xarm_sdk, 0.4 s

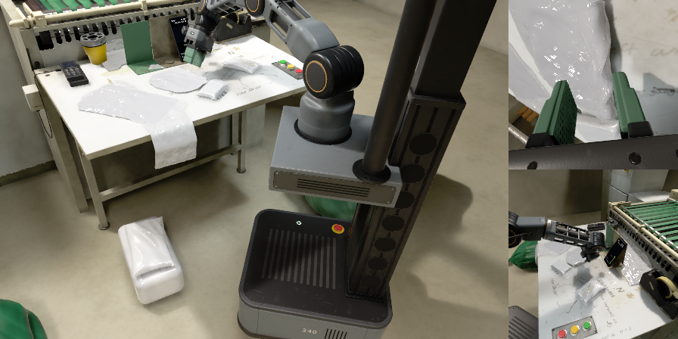R 534 -355 795, 25 47 -85, -41 -74 -53, 37. Camera 118 931 1376, 10 -77 -62, -99 -17 4
arm.set_servo_cartesian([533.6, -355.2, 794.5, -147.8, 0.4, -28.9])
arm.set_gripper_position(335)

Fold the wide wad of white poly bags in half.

arm.set_servo_cartesian([526.8, -340.8, 850.1, -160.5, 8.5, -26.4])
arm.set_gripper_position(566)
